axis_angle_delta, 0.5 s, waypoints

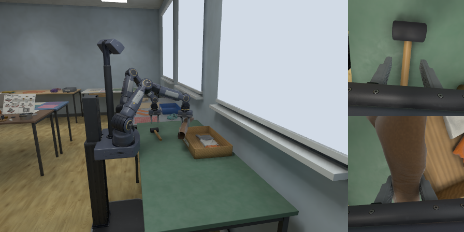R 539 -24 197, 1 0 -100, 90 -43 1, 41. L 338 381 122, 0 0 -100, 99 11 0, 51. Base. Camera 144 -1588 688, 19 95 -25, 98 -19 0

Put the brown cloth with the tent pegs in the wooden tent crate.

right position: 5.8 -1.7 -0.2; rotation: -0.05 -0.24 0.97 15.2; gripper: 3.3
left position: 0.0 0.0 0.0
base: 0.0 0.0 0.0
